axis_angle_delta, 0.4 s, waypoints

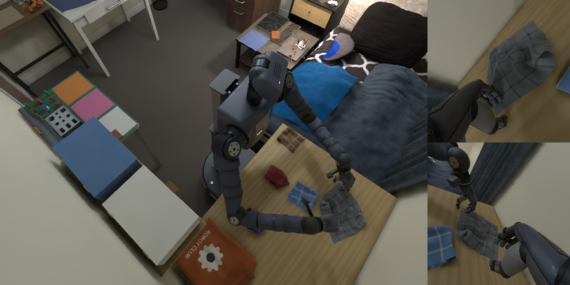R 611 -145 143, 14 16 -98, 66 72 21, 34, tips 15 22 124, 21 72 125, 4 71 125, -13 73 121, -27 75 110. L 618 139 -2, -7 9 -99, -96 28 9, 30, tips 15 -25 124, 21 -71 126, 4 -69 125, -12 -70 121, -28 -72 109. Base. Camera 301 -566 1310, -29 33 -90, 79 62 -3

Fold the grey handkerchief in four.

right position: 0.1 0.0 0.0; rotation: -0.62 0.77 -0.11 0.1; gripper: 3.5; thumb: 0.0 0.0 0.0; index: 0.0 0.0 0.0; middle: 0.0 0.0 0.0; ring: 0.0 0.0 0.0; little: 0.0 0.0 0.0
left position: -2.2 11.1 -0.3; rotation: 0.01 0.03 -1.00 26.8; gripper: 3.1; thumb: 0.0 0.0 0.0; index: 0.0 0.1 -0.1; middle: 0.0 0.0 0.0; little: 0.1 0.0 0.0
base: 0.0 0.0 0.0
